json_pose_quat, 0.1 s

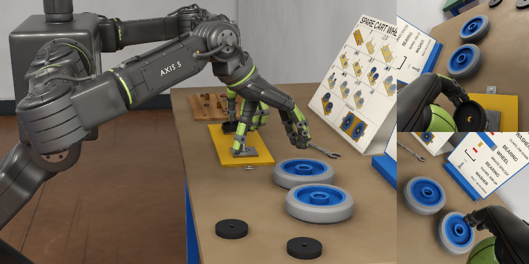R 418 -376 128, 0 -1 -100, 97 25 0, 96, tips 15 -12 123, 21 106 124, 4 106 125, -13 107 122, -28 104 102. L 428 -70 76, 0 0 -100, -61 80 0, 51, tips 15 -10 124, 24 -76 126, 7 -76 125, -10 -43 56, -22 -42 50. Base. Camera 200 -1458 508, 8 95 -31, 100 -9 -2
{"right": {"position": [0.418, -0.376, 0.128], "rotation": [0.002, 0.611, 0.792, -0.004], "gripper": 0.096, "thumb": [0.015, -0.012, 0.123], "index": [0.021, 0.106, 0.124], "middle": [0.004, 0.106, 0.125], "ring": [-0.013, 0.107, 0.122], "little": [-0.028, 0.104, 0.102]}, "left": {"position": [0.428, -0.070, 0.076], "rotation": [0.002, 0.319, -0.948, 0.001], "gripper": 0.051, "thumb": [0.015, -0.010, 0.124], "index": [0.024, -0.076, 0.126], "middle": [0.007, -0.076, 0.125], "ring": [-0.010, -0.043, 0.056], "little": [-0.022, -0.042, 0.050]}, "base": [0.000, 0.000, 0.000]}

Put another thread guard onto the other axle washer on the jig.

{"left": {"position": [0.427, -0.071, 0.068], "gripper": 0.036, "thumb": [0.016, -0.024, 0.123], "index": [0.023, -0.068, 0.125], "middle": [0.006, -0.069, 0.123]}}
